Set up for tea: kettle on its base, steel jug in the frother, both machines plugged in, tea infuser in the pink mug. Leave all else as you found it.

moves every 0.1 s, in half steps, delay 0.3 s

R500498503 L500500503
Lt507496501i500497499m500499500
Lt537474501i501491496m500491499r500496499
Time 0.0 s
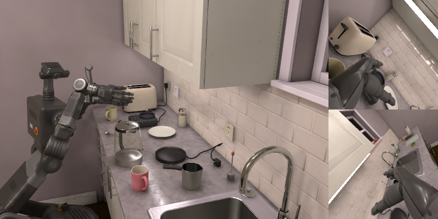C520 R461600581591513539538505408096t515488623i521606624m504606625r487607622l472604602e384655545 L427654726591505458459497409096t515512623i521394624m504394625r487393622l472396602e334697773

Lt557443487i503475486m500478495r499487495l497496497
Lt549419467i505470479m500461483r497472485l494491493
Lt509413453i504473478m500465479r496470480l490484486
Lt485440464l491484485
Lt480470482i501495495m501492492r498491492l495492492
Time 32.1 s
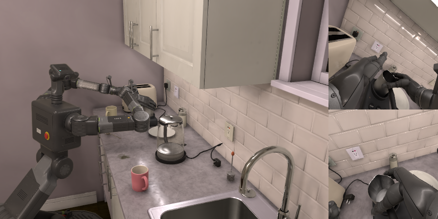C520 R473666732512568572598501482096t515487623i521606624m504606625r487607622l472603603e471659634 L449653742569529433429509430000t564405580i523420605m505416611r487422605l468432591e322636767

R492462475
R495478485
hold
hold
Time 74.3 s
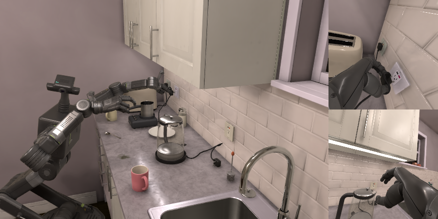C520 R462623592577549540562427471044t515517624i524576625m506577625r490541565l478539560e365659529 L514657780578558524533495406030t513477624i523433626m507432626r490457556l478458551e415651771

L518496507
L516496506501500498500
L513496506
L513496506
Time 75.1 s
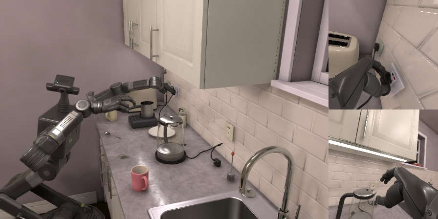C520 R462623592577549540561427471044t515517624i524576625m506577625r490541565l478539560e365659529 L519656782578557525533496406030t513477624i523433626m507432626r490457556l478458551e418651768

L510498506
L519498509500502500500
L523498510
L525500511501502498500
L523502510
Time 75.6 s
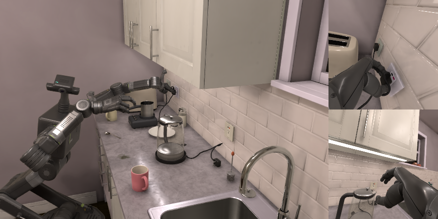C520 R462623592577549540562427471044t515517624i524576625m506577625r490541565l478539560e365659529 L520656782578557525533496406030t513477624i523433626m507432626r490457556l478458551e418651767

hold
hold
L515500507501502498500t507463487
L513500506t506472492i500514496m500514495r500501502l500501501
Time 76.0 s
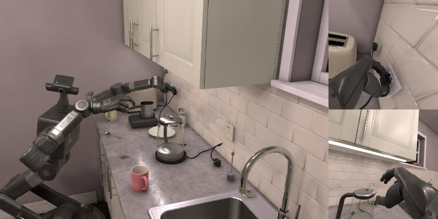C520 R461623592577549540561427471044t515517624i524576625m506577625r490541565l478539560e366659529 L521656783578558524532496405030t511477624i522433625m506432626r490457556l478458551e420651765

L512500505t504491498i501500499m500500498r500502506l501502505
L510500503t504506500i501490500m500491500r500502509l501502508
L509498505t504508500i501489500m500490500
L506498505t504509501i502488501m500491501r500501504
L502500504t503509501i503487501m500496500r500500502l500500502
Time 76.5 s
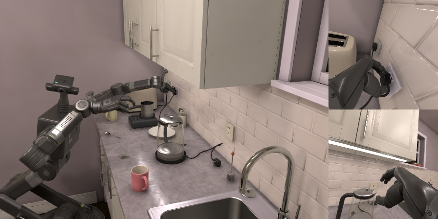C520 R461623592577549540561427471044t515517624i524576625m506577625r490541565l478539560e366659529 L521656783578557523532495405031t512477624i523432625m506431625r490458558l478460552e420651766

L499500504t502508501i503486501m500499500e496494502
L495500503t502507500i504485501m500501500
L490504499t501507500i503488501
L474510491
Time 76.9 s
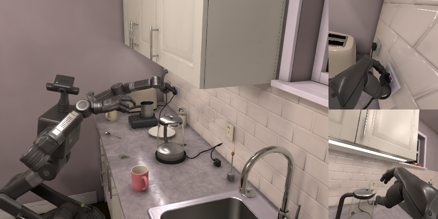C520 R462623592577549540562427471044t515517624i524576625m506577625r490541565l478539560e366659529 L522656783579557523531496405043t515482624i522429624m506421626r490460565l479461559e420651766

L456512483i500503500
L443500480t500504500i498507500
L442488479i498507500
L454482479t497504500i499504500
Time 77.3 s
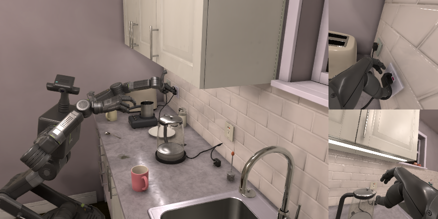C520 R463623592577549540562427471044t515517624i524576625m506577625r490541565l478539560e366659529 L519657783579557524531496405054t516486624i526413626m506421626r490460566l478461560e417651769

L469488484t495505500i500502500
L482492487502502501500t493506500
Lt491507500
Lt490508500
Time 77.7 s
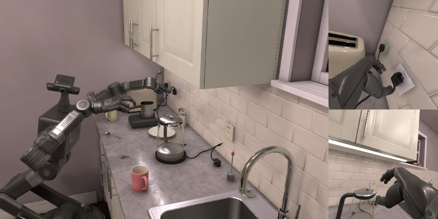C520 R462623593577549540562427471044t515517624i524576625m506577625r490541565l478539560e365659529 L509656780579557524532495405048t521484624i524420626m506421626r490460566l478461560e412651775

Lt490508500
hold
Lt491508500
hold
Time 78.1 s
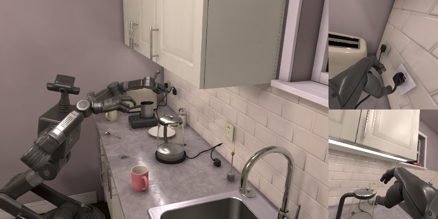C520 R462623593577549540562427471044t515517624i524576625m506577625r490541565l478539560e365659529 L508656779579557524532496405047t519483624i524421626m506421626r490460566l478461560e411651776

R494498495502502501500 L494494482502506501500t492507499e494492500
R489500488505506504500 L492486467502512501500t492507499
R483500477508512507500 L487476439504522501500
R476500469511516509500 L482466413506532502500t491510499
R469502463512520513500 L473462390509540502500t489515500e490484502
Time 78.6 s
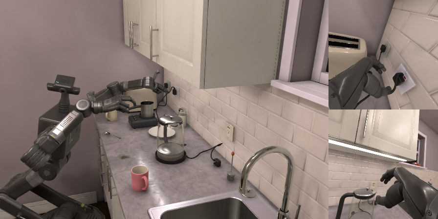C520 R462623592577549540562427471044t515517624i524576625m506577625r490541565l478539560e365659529 L508656779579557524532496405048t516484625i524421626m506421626r490459566l478461560e411651776

R465504454515524516500 L468458369509546502500t485526501e489480501
R460504445518526516500 L458456353507548501500t481538502e491478498
R456504441518526516500 L446452332508550499500t477553504e497482495
R456504438517526514500 L440460358508538497500t493524499e495484496
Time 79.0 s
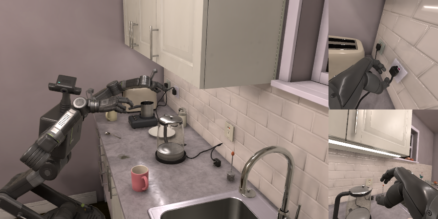C520 R459624588578553534563434458044t515517624i524576625m506577625r490541565l478539560e364660529 L506652768581558512516499401020t524456619i524421626m506421626r490459566l478461560e409649776

R472504462514526517500 L458492393506534500500t507495501
R483504477513526519500 L464508411502532501500t510486502
R480502475514526517500 L458508408502530501500t507488501
R472500465515524516500 L449500403500530497500e502488491
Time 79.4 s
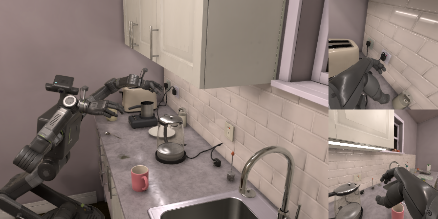C520 R449625574578557527559447439044t515517624i524576625m506577625r490541565l478539560e359659528 L497643737582557491487504401063t506499623i524421626m506421626r490459566l478461560e409644774

R469500460514522515500 L444496399502532494500
R470500464512520513500 L447496412501532493500t501499500
R477502475509516511500 L455498427501530493500
R485500484506512508500 L468500451500522494500
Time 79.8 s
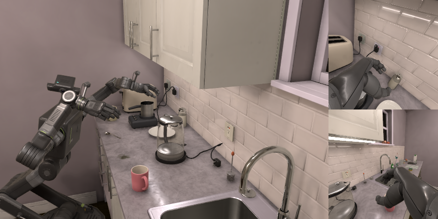C520 R447626570575563521554459427044t515517624i524576625m506577625r490541565l478539560e361657529 L490645721579557478470505405050t514486624i524421626m506421626r490459566l478461560e409643773

R491498489503508505500 L479500469500516497500
R494498495503506503500 L486498485500510497500
L491498495
hold
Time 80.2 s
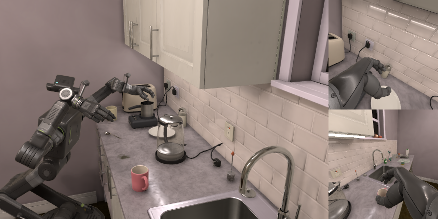C520 R442627564572567517548469418044t515517624i524576625m506577625r490541565l478539560e361656529 L481645705576554463452508413049t515485624i524421626m506421626r490459566l478461560e410643772

L499498502
hold
hold
B500496505
B499489512
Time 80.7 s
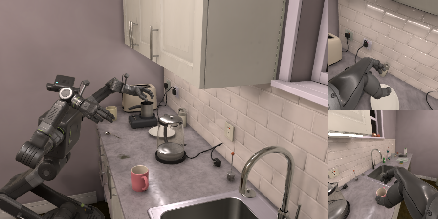C520 R441627563572568516546471416044t515517624i524576625m506577625r490541565l478539560e361655529 L479645702575553460448508415049t515485624i524421626m506421626r490459566l478461560e410643773

B499480522
B499472530
B499464539
B499457546
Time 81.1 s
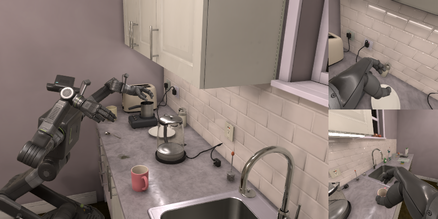C520 R443627564572568518548470418044t515517624i524576625m506577625r490541565l478539560e363655528 L478645704576553461450508414049t515485624i524421626m506421626r490459566l478461560e408643772

B500452552
B500446558
B500442563
B500437569
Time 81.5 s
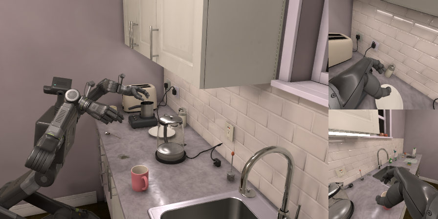C520 R453627561569568526557470424044t515517624i524576625m506577625r490541565l478539560e376655517 L471645704580553470461508408049t515485624i524421626m506421626r490459566l478461560e395643765

B501435572
B501433574
B501432575
R500498503 B501430577
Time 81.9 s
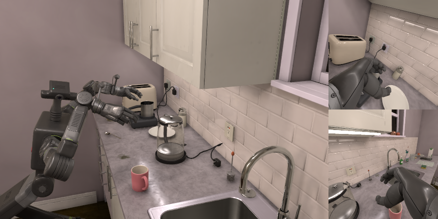C520 R469627560563568538571471436044t515517624i524576625m506577625r490541565l478539560e401655503 L460645704584553486478508403049t515485624i524421626m506421626r490459566l478461560e375643750

B501432575
B501433573
B501435571
B500439567
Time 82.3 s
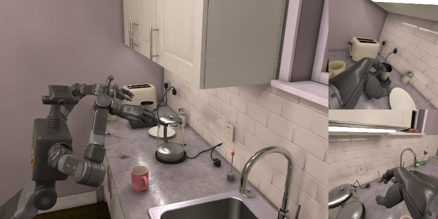C520 R488627562553567551583471453044t515517624i524576625m506577625r490541565l478539560e433655493 L448645701585553505500509400049t515485624i524421626m506421626r490459566l478461560e355643728

B500443562
B500448556
B500454550
B499461543
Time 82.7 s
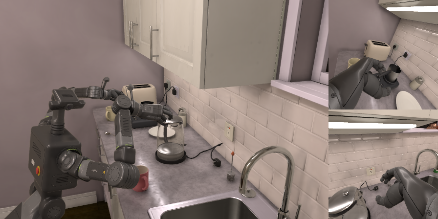C520 R503627568543567560590471468044t515517624i524576625m506577625r490541565l478539560e466655489 L439645697583553520518509402049t515485624i524421626m506421626r490459566l478461560e340643704

B499467537
B499474528
B499482520
B500491510
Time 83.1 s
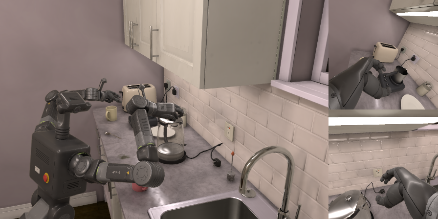C520 R515627574534568566594471482044t515517624i524576625m506577625r490541565l478539560e489655491 L432645693579553532532509406049t515485624i524421626m506421626r490459566l478461560e333643685

hold
hold
hold
hold
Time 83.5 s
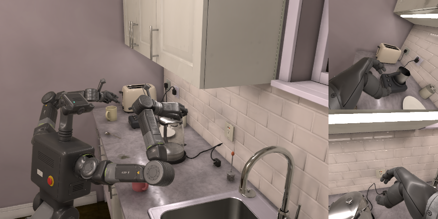C520 R520627578529567568595471488044t515517624i524576625m506577625r490541565l478539560e499655493 L429645691577553537538509408049t515485624i524421626m506421626r490459566l478461560e331643676

hold
hold
hold
hold
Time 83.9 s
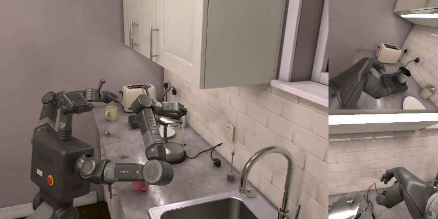C520 R519627578530568568595471488044t515517624i524576625m506577625r490541565l478539560e499655493 L429645691577553537538508408049t515485624i524421626m506421626r490459566l478461560e331643677

R506504505497504503500t500497500i500503500m500503500
R518514510493510508500t500492500i500509500m500508500
R533526520490518512500t500487500i500514500m500513500
R543532527485524514500t500484500i500516500m500515500
R552540532483528517500m500511500
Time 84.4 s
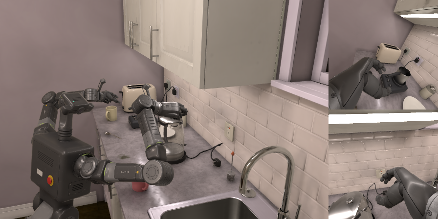C520 R520627578530568567595471487045t515517624i524576625m506577625r490541565l478539560e499655493 L429645691577553537538508408049t515485624i524421626m506421626r490459566l478461560e332643677

R558544531483530520500
R560544531483530520500
R563544528484530518500
R565546529484532518500
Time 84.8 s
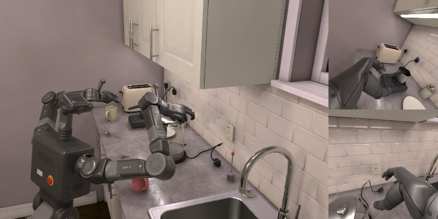C520 R528634583531577556595479476078t515500624i524594626m507593625r490541565l478539560e501652501 L429645691577553537538508408049t515485624i524421626m506421626r490459566l478461560e332643677

R567548529486532519500e506480563
R566548528486532519500e500474564
R568548525486532519500e498476567
R567552521487532518500
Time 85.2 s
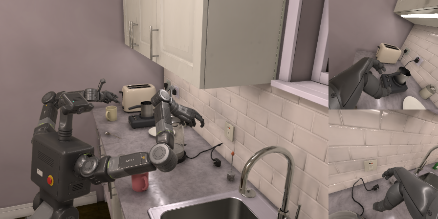C520 R541644588530586540590488458082t515498624i524595626m507595625r490541565l478539560e504648513 L429645691577553537538508408049t515485624i524421626m506421626r490459566l478461560e331643677

R568556516488534516500
R563564509490536515500
R558572503493536515500
R549578492495536512500
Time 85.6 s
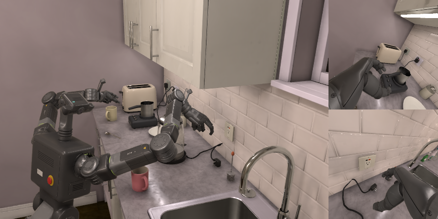C520 R555655593524594525580495440082t515498624i524595626m507595625r490541565l478539560e504644526 L429645691577553537538508408049t515485624i524421626m506421626r490459566l478461560e331643677

R541582486496534507500
R530574481498530506500
R520564480499526504500
R513546482499520502500
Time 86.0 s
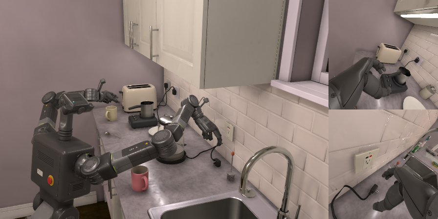C520 R567670593519597514563499422082t515498624i524595626m507595625r490541565l478539560e505647540 L429645691577553537538508408049t515485624i524421626m506421626r490459566l478461560e331643677

R508530488500512500500
R502512494
R498502496500502500500
hold
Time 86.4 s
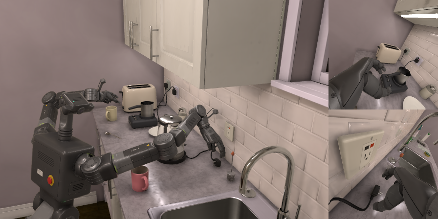C520 R572683589518598509547500412082t515498624i524595626m507595625r490541565l478539560e506653545 L429645691577553537538508408049t515485624i524421626m506421626r490459566l478461560e331643677

hold
hold
hold
hold
R498496499
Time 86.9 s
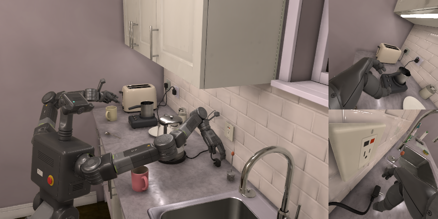C520 R573685589518598509545500411082t515498624i524595626m507595625r490541565l478539560e506654545 L429645691577553537538508408049t515485624i524421626m506421626r490459566l478461560e331643677

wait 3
R497500500 L498500499
R499502502e498494506 Le500494500
Re495488506 L498502499e497486497
Re490480505 Le493478496
Re490480505 Le493476496
R497498497e490478505 L497498500e494472495
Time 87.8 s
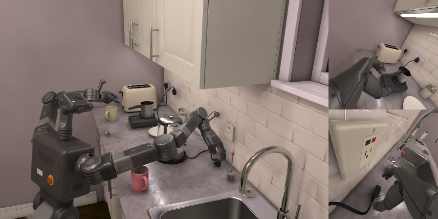C520 R573686589518598509545500411082t515498624i524595626m507595625r490541565l478539560e506654545 L429645691577553537538509408049t515485624i524421626m506421626r490459566l478461560e331643677

R497500497e492482506 L497500500e494476495
R498496499e493482505 Le495480496
Re495488506 L498498499e498488499
hold
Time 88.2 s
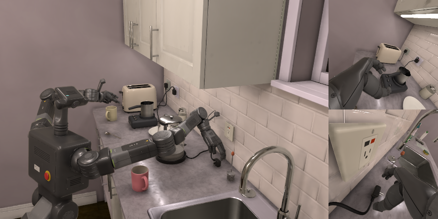C520 R573685589518598509545500411082t515498624i524595626m507595625r490541565l478539560e504649546 L429645691577553537538509408049t515485624i524421626m506421626r490459566l478461560e330638675

hold
hold
hold
Rt500501500
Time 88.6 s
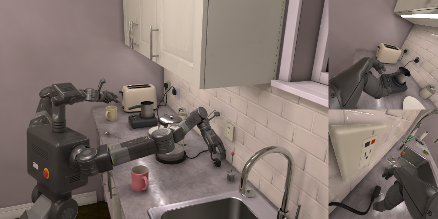C520 R573685589518598509545500411082t515498624i524595626m507595625r490541565l478539560e503647546 L429645691577553537538508408049t515485624i524421626m506421626r490459566l478461560e329635675

R497502497505502497500t500506500i500496500m500495500
R495508496510502495500
R497514495512502495500t500506500i500496500m500495500
R498518493514502493500t500506500i500496500m500495500
R500524497512504495500t500505500i500496500m500495500
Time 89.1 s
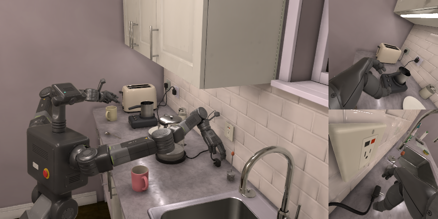C520 R573686589519598510545500411079t515500624i524594626m507594625r490541565l478539560e503647545 L429645691577553537538508408049t515485624i524421626m506421626r490459566l478461560e329635675

R500528500508502497500t500505500i500496500m500495500 L497498500
R502526501t500505500i500495500m500495500
R502522501501500498500t500505500i500495500m500495500
Rt500504500i500495500m500495500
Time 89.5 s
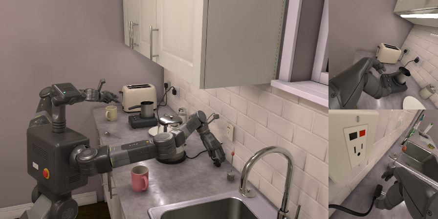C520 R573689588523596517544505410067t515507624i524589626m506588625r490541565l478539560e505649539 L429645691577553537538508408049t515485624i524421626m506421626r490459566l478461560e329635675

Rt500504500i500495500m500495500
Rt500504500i500495500m500495500
Rt500504500i500495500m500495500
Rt500504500i500495500m500495500
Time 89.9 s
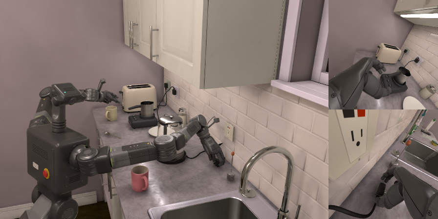C520 R574695589524595519543507410054t515513624i524583625m506581625r490541565l478539560e505651538 L429645691577553537538508408049t515485624i524421626m506421626r490459566l478461560e329635675

Rt500504500i500495500m500495500
R497498500t500504500i500495500m500495500
Rt500504500i500495500m500498500
Rt500499500i500495500m500500499
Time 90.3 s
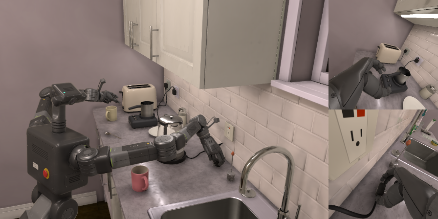C520 R574694589524595519543507410043t515518624i524576626m506575625r490541565l478539560e505651538 L429645691577553537538508408049t515485624i524421626m506421626r490459566l478461560e329635675

Ri500497500
Rt501514498i499494499m500492498r500500499l501500499
Rt503529493i498488497m499486496r500500497l501500497
Rt504538487i498483495m499482494
